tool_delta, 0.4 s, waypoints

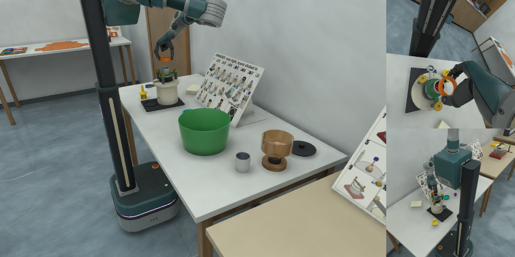R -165 326 1417, 1 100 -1, -99 1 16, 51, tips 14 11 125, 24 77 126, 6 77 125, -10 43 56, -22 42 51. Base. Camera 1333, -2 48 88, 100 4 0

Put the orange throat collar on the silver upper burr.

R506506526500500489485t502523497i499492499m500486497r500500500l500500500
